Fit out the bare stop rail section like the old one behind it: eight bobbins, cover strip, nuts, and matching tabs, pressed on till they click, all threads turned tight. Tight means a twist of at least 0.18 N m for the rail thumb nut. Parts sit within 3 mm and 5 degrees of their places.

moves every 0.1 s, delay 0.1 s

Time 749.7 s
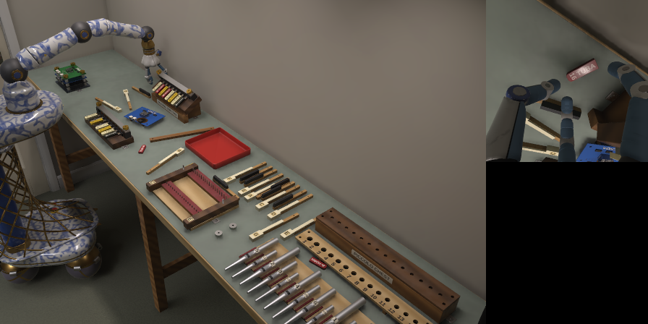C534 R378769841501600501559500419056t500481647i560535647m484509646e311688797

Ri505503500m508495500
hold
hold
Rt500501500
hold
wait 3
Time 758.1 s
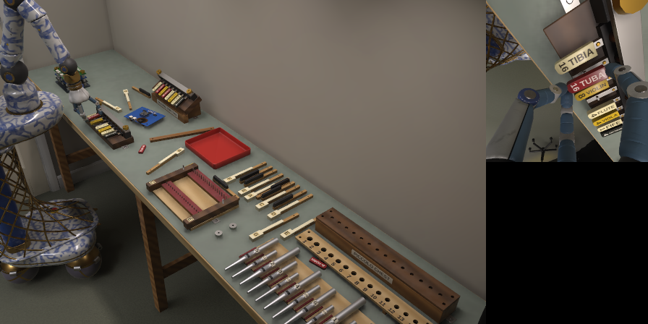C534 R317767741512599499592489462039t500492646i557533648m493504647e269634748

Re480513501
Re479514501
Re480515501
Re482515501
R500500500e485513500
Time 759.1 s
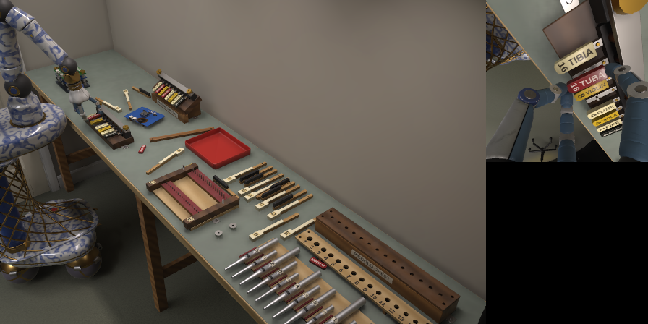C534 R317767741512599499592489462039t500492646i557533648m493504647e253647749

hold
R499501500
R498501500
R499502500
R499503500
R499503500
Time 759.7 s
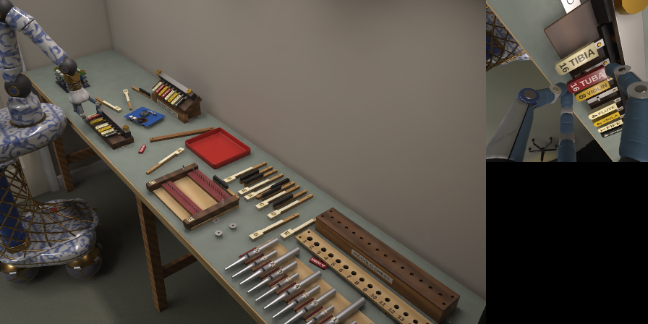C534 R316767741512599499592488462039t500492646i557533648m493504647e253647749

R500503500
R500503500
R500503500
R500503500
hold
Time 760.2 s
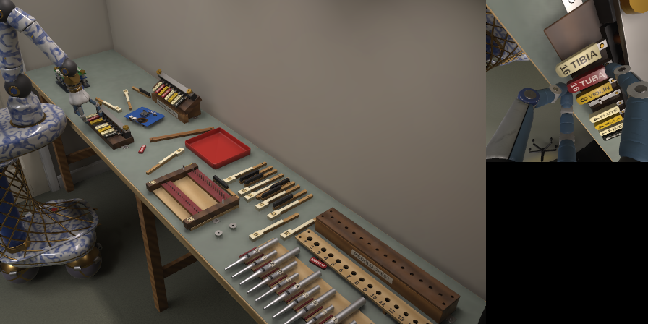C534 R316769741512599499592489462039t500492646i557533648m493504647e255647749

hold
hold
Rt500493499i503502500m494503500
Ri504502500
Rt500493499i505503500
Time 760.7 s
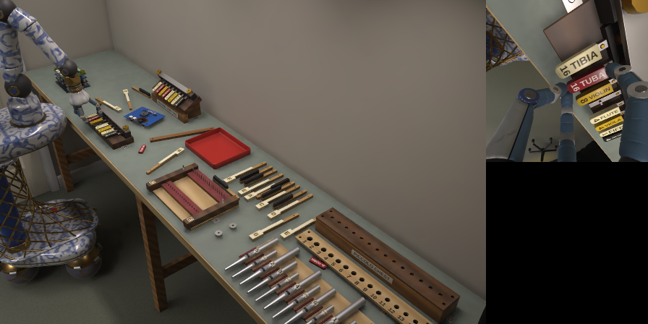C534 R316770741512599499592489462040t500491646i557533648m492504647e255647749

Rt500492500i503501500m494504500
Rt500495501i500500499m495503500
hold
Rt500500501
Ri499500499
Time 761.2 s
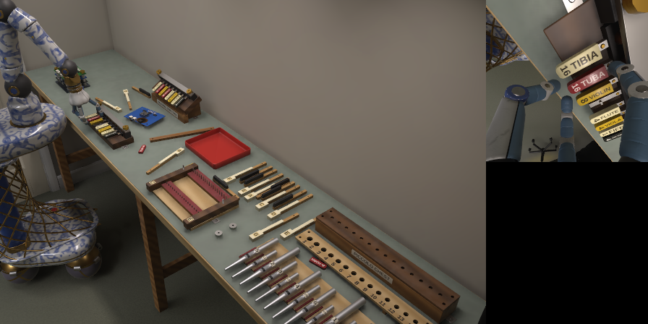C534 R316770741512599499592489462056t500481646i560535648m484509647e255647749

hold
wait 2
R500489500
R501477499
R504470498
R511468495
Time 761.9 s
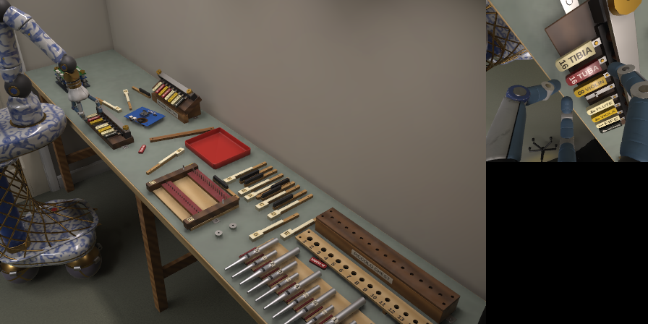C534 R316763740512599499592488462055t500481646i559535647m483509647e250646749

R525475488500502501500
R538485482501507501500
R545495479502523501500
R544499479503539501500
R539500481504547501500
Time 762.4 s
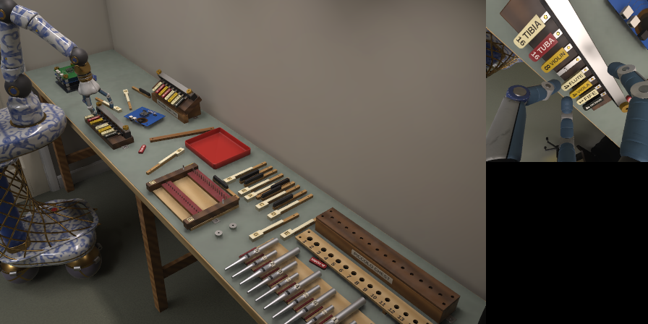C534 R333753732510600499580491440055t500481646i559535647m483509647e258647748

R535501483504550501500
R532501485504550501500
R531501485503551501500
R530501485503551501500
R530500486502551501500e530515499
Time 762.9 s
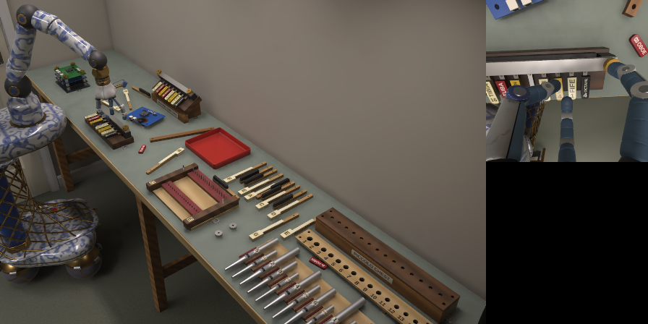C534 R352754723505600499498499400055t500481646i559535647m483509647e279653748

R531500485501552502500
R532500484501551502500
R537501482501550501500
R541501480500545501500
R543504479499531500500
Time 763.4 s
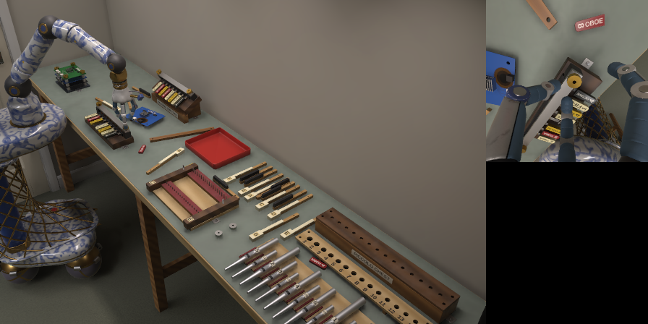C534 R370754713500600500417500444055t500481646i559535647m483509647e298665748

R542510480499515500500
R531521484500506499500
R518531490
R507530496
R502523499
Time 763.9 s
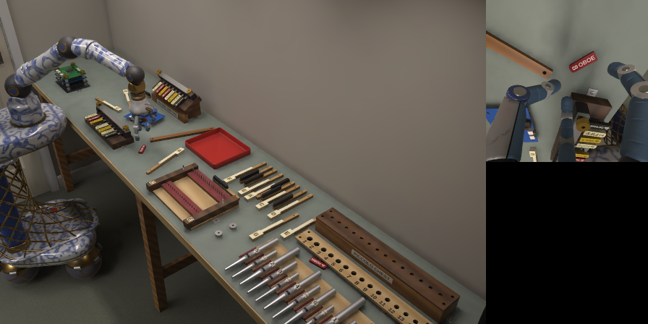C534 R386764705499600500407499464055t500481646i559535647m483509647e315684742

R500512500
R500503500
R500500500
hold
Rt500509500i506503500m508495500
Rt500511500m509495500
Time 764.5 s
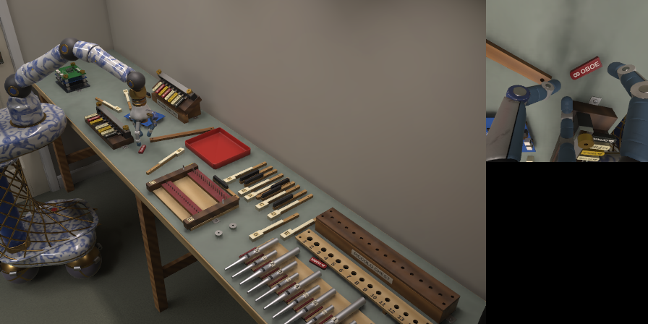C534 R387769705500600499407500464055t500481646i560535647m483509647e317686741

Ri506503500m509495500
Rm505497499
hold
hold
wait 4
R499508499
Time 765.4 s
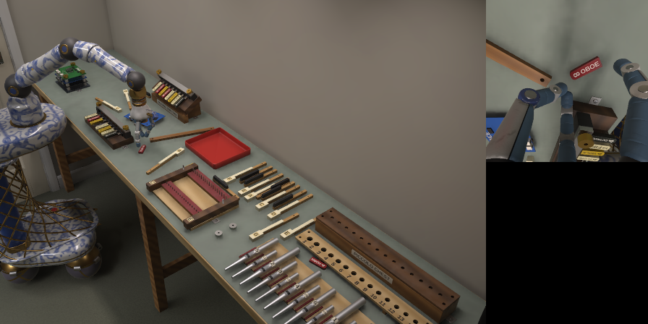C534 R387769705500600499407500464047t500492646i566539647m492504647e317686742

R499517499
R499519499
R498518499
R498514499
R500509500
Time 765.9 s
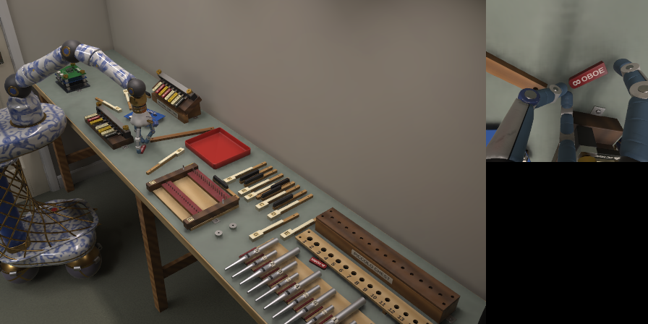C534 R386777704500600499407500464047t500492646i566539647m492504647e318688741

R500504500
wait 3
R500500500
R500501500
hold
R500500500m501500500
hold
Rm502499500
hold
Rm503499499
hold
Ri497498500
Ri491494502m502499498
Ri491494502
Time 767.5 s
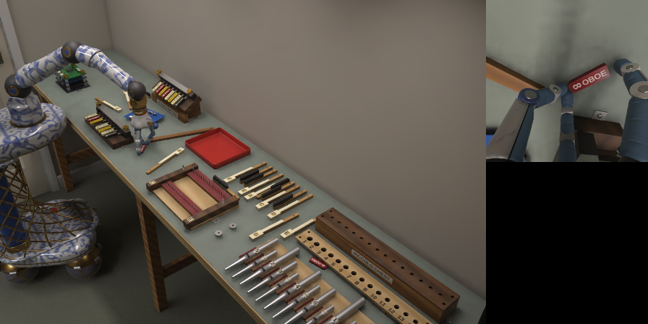C534 R386779704500600499407500464045t500492646i566538647m493504647e318689741

Ri491495502m500499499
Ri492496501
Ri491495501m500500501
Ri489494501
Rt500501500i487493501m501500500
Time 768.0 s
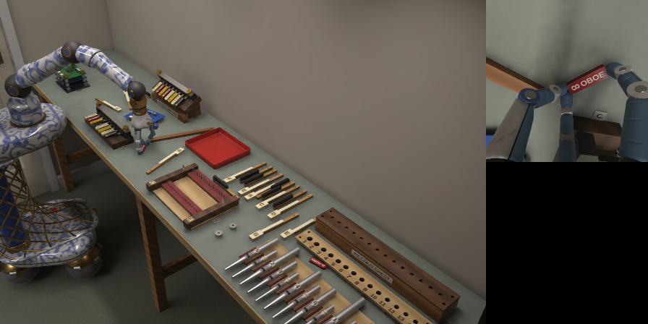C534 R386779704500600499407500464040t500492647i558533648m492504647e318689741

Rt500502500i486492502
Rm502501499
Rt500504499m503502499
Rt500505498m505503498
hold
